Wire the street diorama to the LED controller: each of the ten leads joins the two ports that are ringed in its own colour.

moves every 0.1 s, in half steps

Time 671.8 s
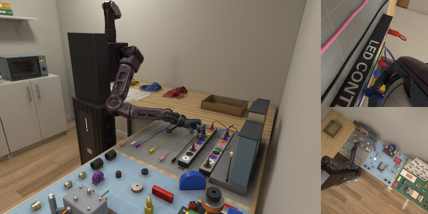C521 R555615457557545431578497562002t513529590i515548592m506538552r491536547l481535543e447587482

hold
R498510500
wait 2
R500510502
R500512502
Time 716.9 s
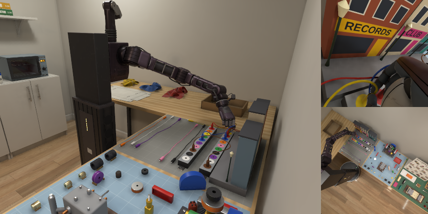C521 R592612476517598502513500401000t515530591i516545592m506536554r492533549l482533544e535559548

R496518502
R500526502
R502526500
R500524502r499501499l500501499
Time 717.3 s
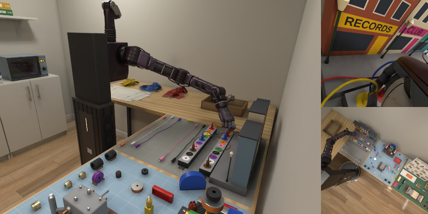C521 R592613476518598502513499401000t515529590i516545592m506537553r492534548l482534544e534561547

hold
R502522502
hold
hold
R500512502t500508498i501493497r500501500
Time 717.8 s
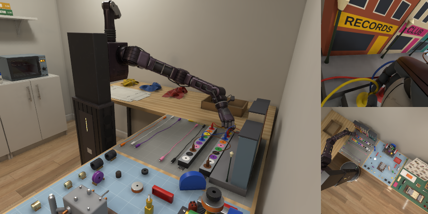C521 R592614476518598502513499401000t515529589i516545591m506537553r491535547l482535543e534561547

R498502502t500504499i500499499m500500504r500500501l501499502
R500498502t500498501i499506500m499499508r500499504l501499504
R500492500t500496501i499508500m499500507r500498507l501498506
R500488500t500495501i499509500m500500504r500499506
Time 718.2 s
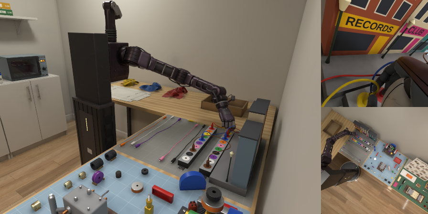C521 R592613476517598503513500401003t515528590i515550591m505536560r492534551l482533547e534560547

R500488500i499507501m500500502
R500492500i499504500m500500502r500500502l500500501
Ri500500501l500500501
Ri500498500
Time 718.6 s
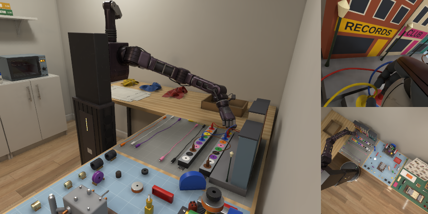C521 R593612476517598502513500401009t514525590i514556592m505537562r492534555l482533550e535560547

hold
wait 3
R496498502
R492494500
R484484499e504486510
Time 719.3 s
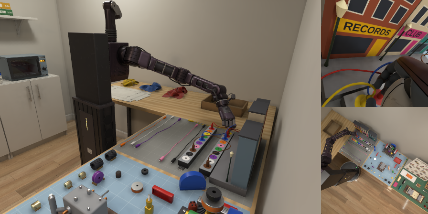C521 R592611476517598502513500401009t514525590i515554592m505537562r492534555l482533550e535559548

R474464497500496502500
R468442497498490504500
R464422501498482508500
R458412511498478510500
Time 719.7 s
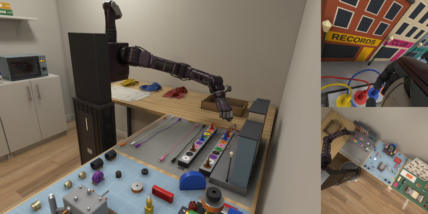C521 R586600476514599503521500402009t514525590i515554592m505537562r492534555l482533550e536552553

R443428534498474512500
R428450556498470510500
R420470572496470510500
R420482574496474508500
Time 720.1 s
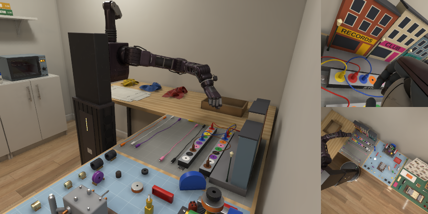C521 R570588488506600502542499409009t514525590i515554592m505537562r492534555l482533550e532547567

R436490560498480506500
R457496539500486506500
R477500519500492504500
hold
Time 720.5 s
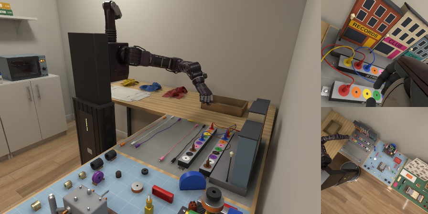C521 R562587495503600502550500413009t514525590i515554592m505537562r492534555l482533550e526547577

hold
hold
R498498498
R500498494498502498500
R502496486494504494500
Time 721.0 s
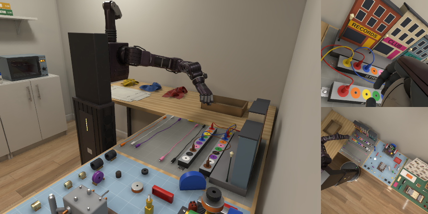C521 R563587494504600501549499413009t514525590i515554592m505537562r492534555l482533550e527547577

R507492474490506490500e502522488
R509488462488506488500e503536482
R512482452485508482500e501552472
R514474446481508477500e499558468
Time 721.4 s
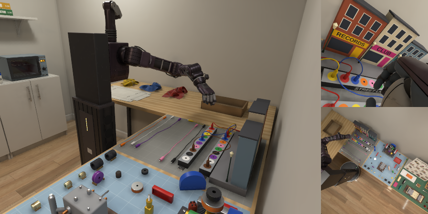C521 R566584485515598490544485411009t514525590i515554592m505537562r492534555l482533550e527554573

R518466441477506473500e497564460
R522456439473504471500e494570452
R524446439471502467500e490574442
R528436445469496463500e484576431
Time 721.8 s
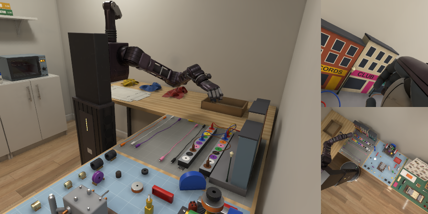C521 R571574472535589471535459416009t514525590i515554592m505537562r492534555l482533550e526569563

R531426453469490463500e480574423
R535418463467484465500e477570411
R539414477465478467500e471566403
R542412491463474469500e467558393
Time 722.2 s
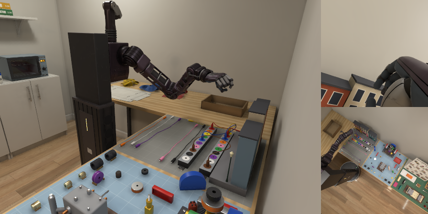C521 R579558465556572459532435431009t514525590i515554592m505537562r492534555l482533550e521583545

R546416507463468475500e466544387
R549424524463464483500e464528383
R551436538464462489500e464514381
R552450550466460495500e466500381
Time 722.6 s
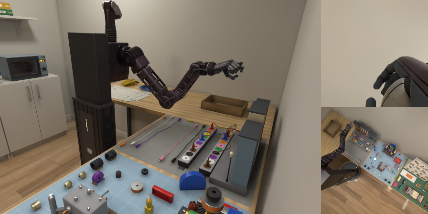C521 R592540470577550460537414464009t514525590i515554592m505537562r492534555l482533550e513590521

R552466560468460501500e468486387
R550482570472458505500e471474393
R546502577476458511500e473466401
R540518577478460515500e477458411
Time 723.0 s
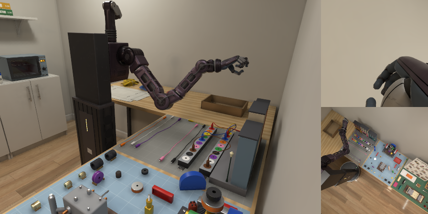C521 R603538485584549475549413494009t514525590i515554592m505537562r492534555l482533550e507585498

R534532575481462517500e482452421
R526544569485466522500e486450434
R520552563487470524500e492448444
R514556556489474524500e494448452
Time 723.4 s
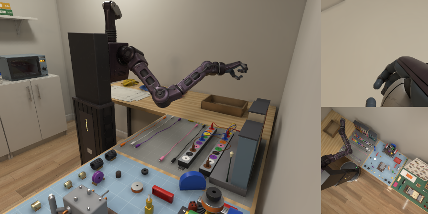C521 R608547498580558487560421514009t514525590i515554592m505537562r492534555l482533550e504575484

R508558548493478524500e497450462
R503556538493482522500e499456470
R499552530495486520500e501462476
R497544524495490518500e503468482
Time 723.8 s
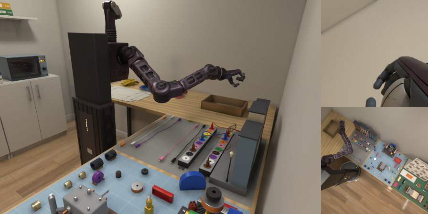C521 R609561507570571495570434527009t514525590i515554592m505537562r492534555l482533550e504566477

R497534520498492514500e504474488
R496526514498494510500e502480492
R498516508498496506500
R498506504
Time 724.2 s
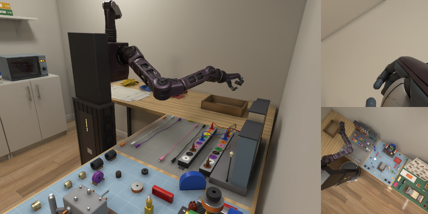C521 R609566509565575496573438530009t514525590i515554592m505537562r492534555l482533550e504562475

R498500504500500502500
hold
hold
hold
R498504500500500502500
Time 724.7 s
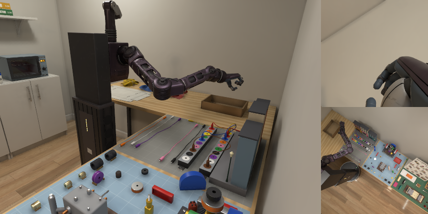C521 R609566509565576496573439530009t514525590i515554592m505537562r492534555l482533550e504561475

R496520500498498508500
R490544502497496518500e502500500
R482568503495494530500e502502502
R472590503495490540500e502502502
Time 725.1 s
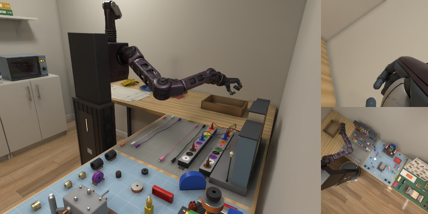C521 R607575509555584496580450533009t514525590i515554592m505537562r492534555l482533550e504562475

R460604505494486548500e502496500
R442616508496480556500e502496498
R428614514498472560500e502494498
R413606517504468560500
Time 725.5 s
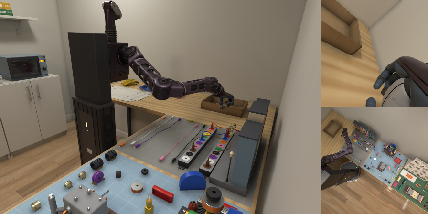C521 R596597510525597498587479544009t514525590i515554592m505537562r492534555l482533550e504561475

R405588519510464558500
R401572521516462555500e502496500
R405552523523462547500e504494500
R415534521527464539500e502494500
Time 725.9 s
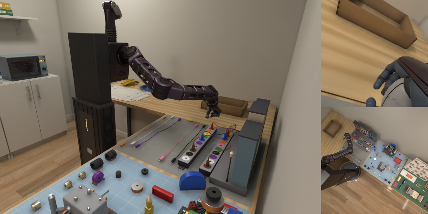C521 R573616515480598509573508568009t514525590i515554592m505537562r492534555l482533550e504560475

R425518520531468533500e504498502
R441504516531476523500e504500502
R456498515527482517500e502500502
R468496511522486511500e502500502
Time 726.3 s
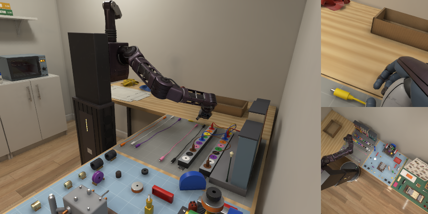C521 R559618519460588524557504582009t514525590i515554592m505537562r492534555l482533550e504560474

R482494507514492506500e504500502
R490496504e502500500
Re500500500
R498500502500500500500
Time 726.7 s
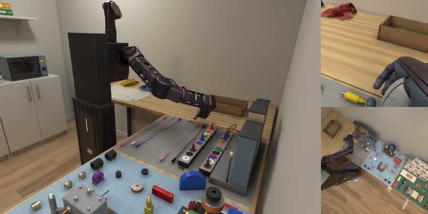C521 R557617520456586528554500584009t514525590i515554592m505537562r492534555l482533550e503560474

hold
hold
R496502504
R490506508
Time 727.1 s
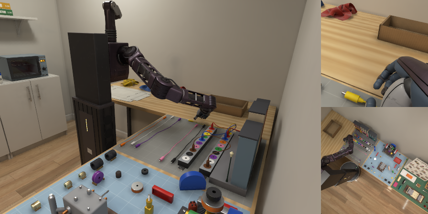C521 R557617520456585528554500584009t514525590i515554592m505537562r492534555l482533550e503560474

R480514513500498500500
R469524519
R471528517
R482528511
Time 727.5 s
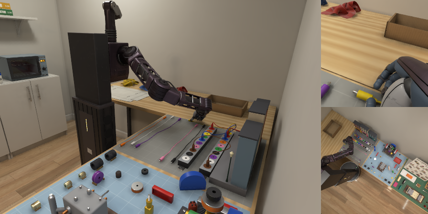C521 R551622523456585528553500585009t514525590i515554592m505537562r492534555l482533550e500563474

R492524506
R496516504500500502500
R498508502
hold
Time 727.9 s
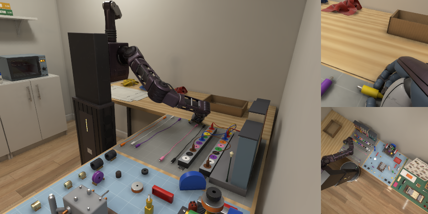C521 R550626523455585528553500585008t515525590i515554591m505537562r492534555l482533550e500565475

hold
Rt500504500i501495500
hold
hold
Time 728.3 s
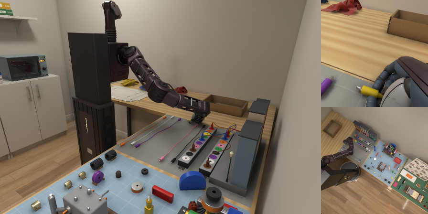C521 R550626523455585528553500585004t515527590i515550591m505537562r492534555l482533550e500565475

Ri500495500
Rt500498500i500499500
Rt500502499i501496498m500500499r500500499l500500499
Rt500508497i501492496m500500497r500500497l500500498
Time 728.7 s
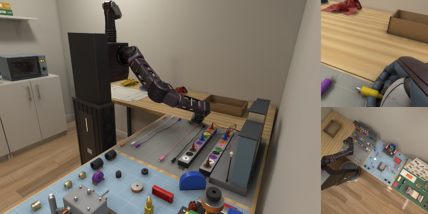C521 R550626523455585528553500585003t515527590i516548591m505537562r492534555l482533549e500565475

Rt501510496i502490495l501500498
Rm500500497l501500498
R500498502t500510496m500500497r500500498l501500498
R500496502i500491495r500500498
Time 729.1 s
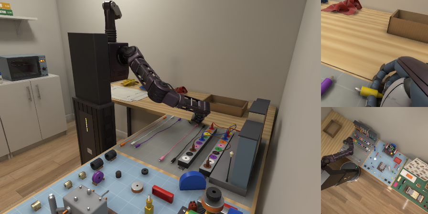C521 R550626523455585528553500585002t515528590i518547591m505537558r492533552l483533547e500565475

R500496502t501508496i499492496m500500497r500500498l500500498
R498494502t501505498i498496498r500500498l500500498
R498488504t501504498m500500498r500500498
R498484502m500500498r500501498l500501498
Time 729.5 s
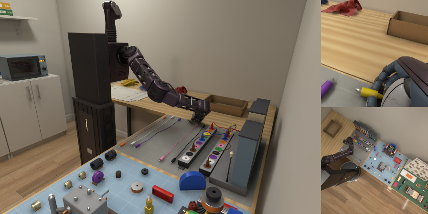C521 R550624523455585528553500585002t514528591i516547591m505537555r492533550l482533545e500564474

R500478502m500501498l500501499
R500476502e502486494
R498484502e502488496
Re502494498
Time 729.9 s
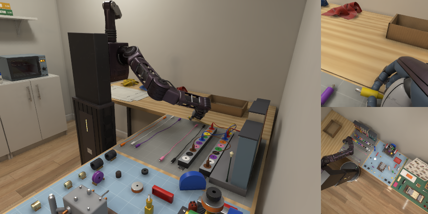C521 R550620523455585528553500585003t514528590i516547591m505538553r492534549l482534544e500562473

Rr500501499l500501499
hold
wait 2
R500500504
hold
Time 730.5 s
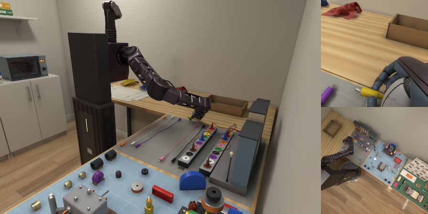C521 R550621523455585528553500585003t514528590i516547591m505538553r492535548l482535543e500561473

Rt499504498r499501500
hold
hold
hold
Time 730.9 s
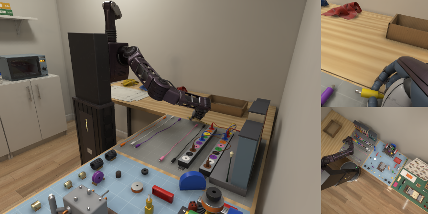C521 R550621523455585528553500585003t513527590i516547591m505538553r491536548l482535543e500561473

R504484496498502494500t501505498i501495497e490502496
R508464488494502486500t501507497i501493496e478502489
R513438480487504478500r500500499e467502483
R519418471483508471500t501508497i501493497e461504481
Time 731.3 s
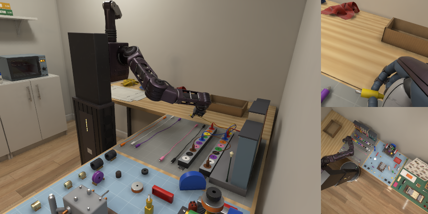C521 R552616521462589526554499584002t513527590i516547591m505538553r491536548l482535543e496562470

R523414467481510467500t501510496i501491496e467494481
R525420465479508467500t501512494i501490494e476490485
R527428463479508467500t502513493i501489493m500500499e482496491
R529436461479510467500t503515492i502487491e484496492
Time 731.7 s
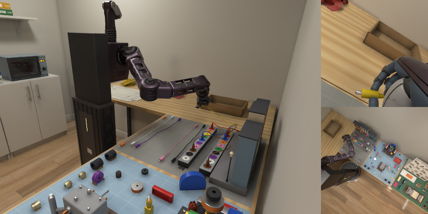C521 R558599513485598514559498581002t511528590i517546591m505538553r491536547l482535543e489561467

R529444461477510467500t504516492i502486491
R529454461477508469500t504516491i502485490e490498496
R531460459477508469500t504514492i503487491e494512504
R533462459477510469500t503509496i502491495r500501499e494510502
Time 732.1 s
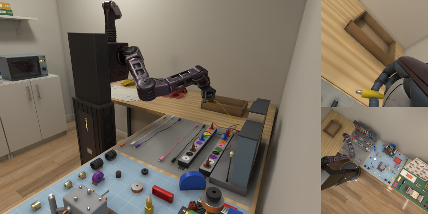C521 R566586502511599495564496577001t511528590i516546591m505538552r491536547l482535543e487561466

R531468459475510469500t503508496i502492495l500501500
R525474459475510469500t502507497i502493496e490514502
R519484461475510469500e486530510
R513494462475510469500i497495498e480532509
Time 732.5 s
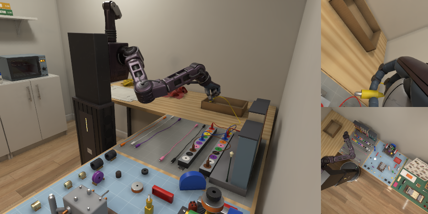C521 R572581492532592476569495572002t511528590i519546591m505538552r491537547l481536543e484564467

R505506462473510471500e472546515
R497520464473510471500i499494496e461556521
R487538466475512471500i501492495
R477552465473512471500
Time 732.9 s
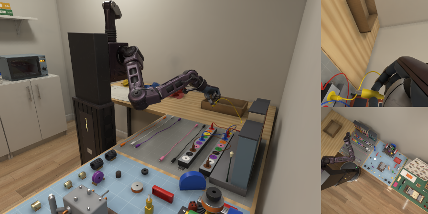C521 R573584483547577457573493568002t512528591i516546591m505538552r491537547l481536543e476574471

R469566465471510471500
R465574469473510473500
R469576473477510479500
R479570479482508485500
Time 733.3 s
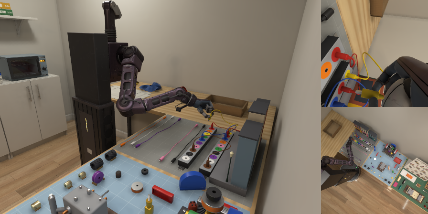C521 R566598475556557440577491564002t512528590i516546591m505538552r491537547l481536543e460587480

R488564486490504492500
R496550494496502496500
R502534498498500498500
R502522498
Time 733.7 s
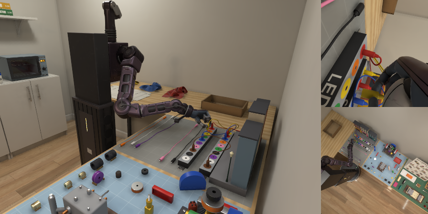C521 R565610473557552436577491563002t512528590i516546591m505538552r491537547l481536543e456592485

R500510500
R500502502
hold
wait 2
R500502506496500498500
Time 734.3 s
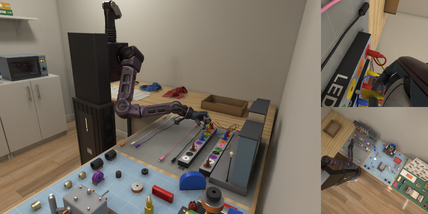C521 R565611473558552437577491563002t512528590i516546591m505538552r491537547l481536543e456592485

R500504508492500494500
R500504506
R500504504496500498500
R500504502
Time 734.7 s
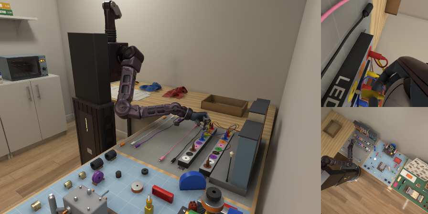C521 R565612473559547435577491563002t512528590i516546591m505538552r491537547l481536543e456594488

R498504502
R498504502
R500506502
R500506502
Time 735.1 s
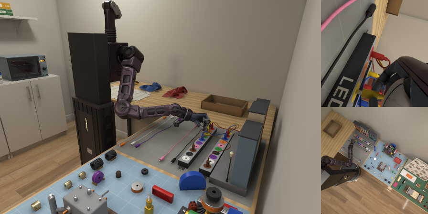C521 R565613473559547435577491563002t511528590i516546591m505538552r491537547l481536543e456594488

R500506502
Rt502509496i502491494
Rt502511495i502489493
Rt503512494i503488492
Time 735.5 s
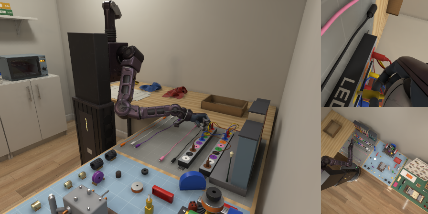C521 R565613473559547435577491563002t511528590i516546591m505538552r491537547l481536543e456594488

Rt506515492i503487492
Rt506517491i502486491
Ri503485490
Rt506518490
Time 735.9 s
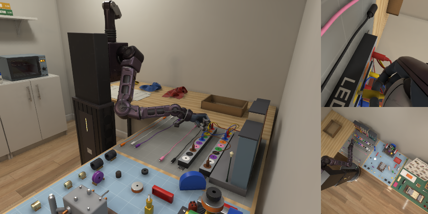C521 R565613473559547435577491563001t511529590i516547591m505538552r491537547l481536543e456594488

R498504500t506518489i503483489
R496504498
R494508498
R494512498t506519489
